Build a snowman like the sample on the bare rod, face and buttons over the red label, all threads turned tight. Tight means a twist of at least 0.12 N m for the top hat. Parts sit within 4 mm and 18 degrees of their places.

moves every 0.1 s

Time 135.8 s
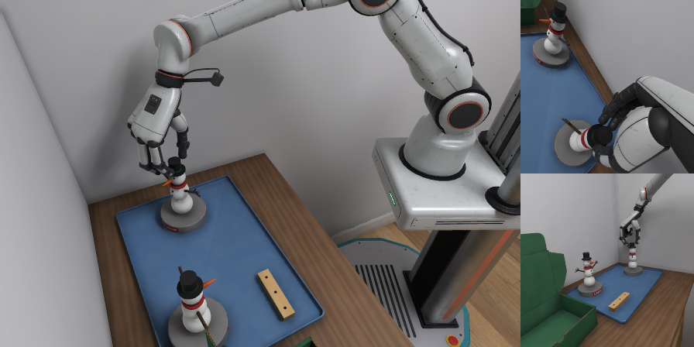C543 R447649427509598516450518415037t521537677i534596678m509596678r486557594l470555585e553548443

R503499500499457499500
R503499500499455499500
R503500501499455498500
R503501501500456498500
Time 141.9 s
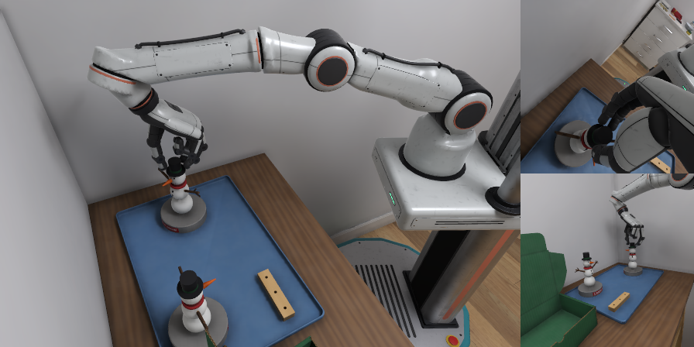C543 R447650428486599491584517552038t521536677i534595678m509596678r486559585l469556578e533581428

Rr500499507l500499503
Rr500499506l501500502
Rt500501500r500501505
R501499501500495500500r500500503l501500502
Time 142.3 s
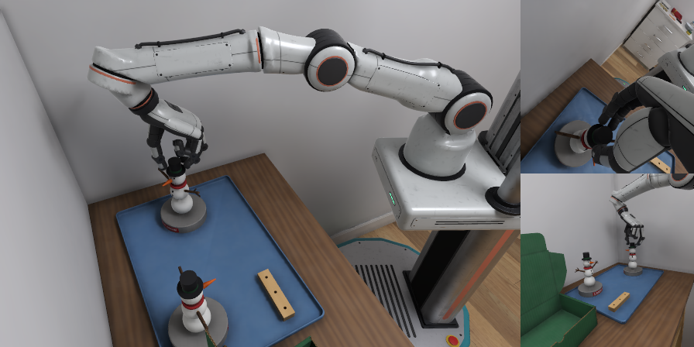C543 R447650428486599491583517552038t521536677i534596678m509596678r486557591l470556580e533581428

R501499501500485500500r500500503l500500502
R501497501500473500500l500500503
R501496502500462500500
R500497502500454500500l501500502
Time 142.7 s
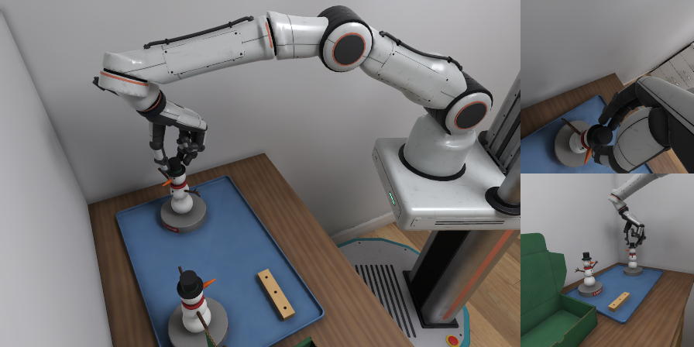C543 R447650428492599485551517584038t521537677i534596678m509596678r486557594l469556583e539569426

R500498501500450501500
R499497501500449501500
R499497501500448501500
R499498500500446501500
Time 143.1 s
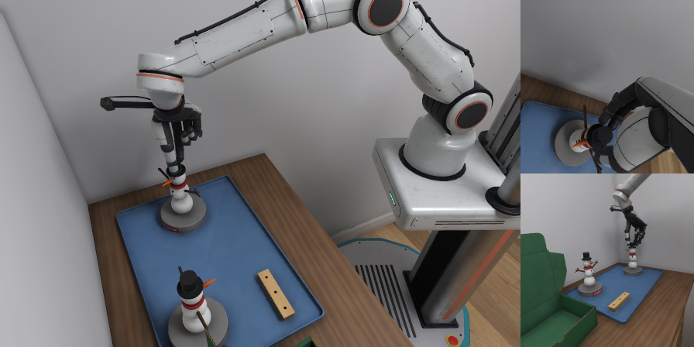C543 R447650428504598482486518597038t521537677i534596678m509596678r486557594l470555584e551552427

R500498499500445501500
R500498500500447502500
R500498500499452502500
R500498500499459502500
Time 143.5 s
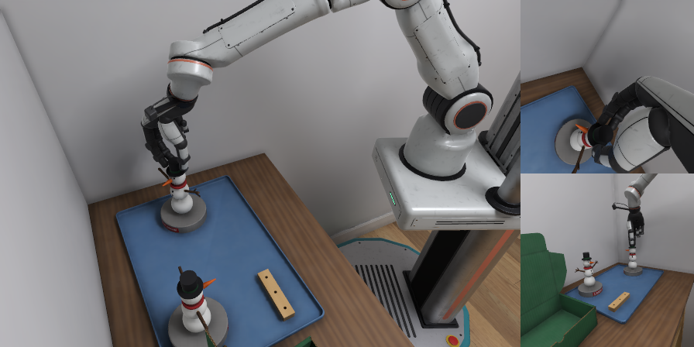C543 R447650427517598491417519552038t521537677i534596678m509596678r486557594l470555584e561542432

R500498500499464502500
R501498501499468501500
R501498501499471501500
R500498501499472501500
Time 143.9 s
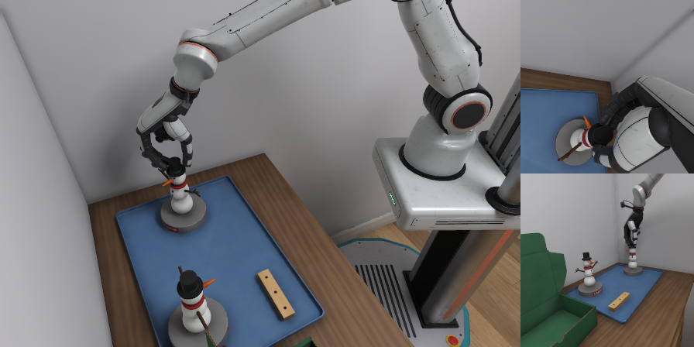C543 R447650427519598500402519506038t521537677i534596678m509596678r486557594l470555584e563540437

R500498500499472501500
R501499500498473501500
R501499500498472500500
R501499500499472500500
